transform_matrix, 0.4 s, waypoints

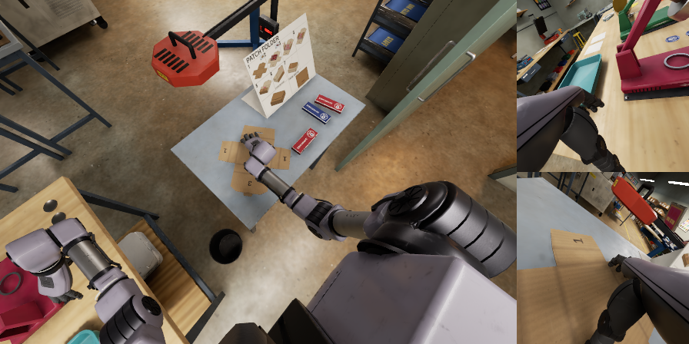R 507 -325 -5, -3 -5 -100, 95 -31 -2, 96, tips 15 -38 107, 29 132 104, 5 135 104, -19 133 102, -45 125 82. L 574 428 137, 15 -3 -99, 52 -85 11, 96, tips 15 12 123, 26 -105 124, 5 -106 125, -16 -106 122, -40 -102 103. Base. Camera 199 -41 839, 25 -26 -93, -72 -69 0
right matrix: 0.308 0.951 -0.034 0.507 0.950 -0.309 -0.050 -0.325 -0.058 -0.017 -0.998 -0.005; gripper: 0.096; thumb: 0.015 -0.038 0.107; index: 0.029 0.132 0.104; middle: 0.005 0.135 0.104; ring: -0.019 0.133 0.102; little: -0.045 0.125 0.082
left matrix: 0.841 0.521 0.146 0.574 0.530 -0.847 -0.033 0.428 0.107 0.105 -0.989 0.137; gripper: 0.096; thumb: 0.015 0.012 0.123; index: 0.026 -0.105 0.124; middle: 0.005 -0.106 0.125; ring: -0.016 -0.106 0.122; little: -0.040 -0.102 0.103
base: 0.000 0.000 0.000

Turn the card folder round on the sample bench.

right matrix: 0.029 0.999 -0.035 0.543 0.998 -0.031 -0.060 -0.301 -0.061 -0.033 -0.998 -0.008; thumb: 0.016 -0.039 0.106; index: 0.029 0.132 0.105; middle: 0.005 0.132 0.107; ring: -0.019 0.133 0.101
